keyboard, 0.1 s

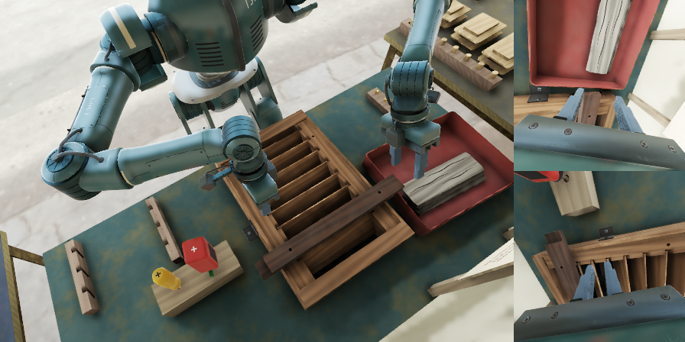R -39 608 255, 10 98 -18, -50 20 84, 19. L 292 608 341, 19 90 -39, 43 -43 -80, 56. Base. Camera 743, -7 87 49, 100 8 0

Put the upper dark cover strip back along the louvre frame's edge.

R> a12 r3 s6 i3 j2 L> a20 f1 s13 i3 j1
